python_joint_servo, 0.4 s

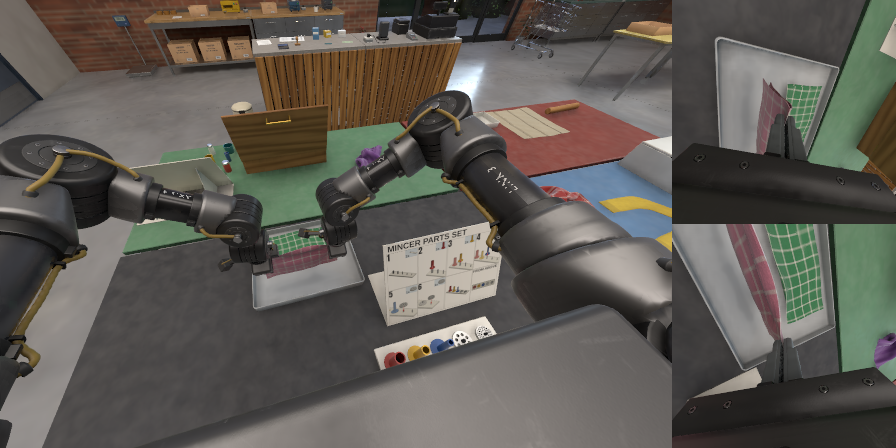R joints 93 9 -125 106 -58 -31 96, 528 -106 194, 41 0 -91, 91 -2 41, 2. L joints 93 7 -125 106 -59 -30 96, 526 98 194, 41 1 -91, 91 -2 41, 2. Torso joints 905. Base. Head -14 50. Camera 124 -19 796, 62 -16 -77, -25 -97 0
right.servo_j([1.622, 0.166, -2.175, 1.856, -1.014, -0.533, 1.675])
right.gripper.move(0.002)
left.servo_j([1.624, 0.128, -2.178, 1.845, -1.035, -0.523, 1.669])
left.gripper.move(0.002)
torso.move(0.905)
base.move(0.000, 0.000, 0.000)
head.move(-0.249, 0.881)

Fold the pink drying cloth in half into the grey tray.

right.servo_j([1.511, 0.193, -2.173, 1.577, -0.839, -0.578, 1.367])
right.gripper.move(0.000)
left.servo_j([1.518, 0.112, -2.189, 1.536, -0.866, -0.554, 1.384])
left.gripper.move(0.000)
head.move(-0.249, 0.882)
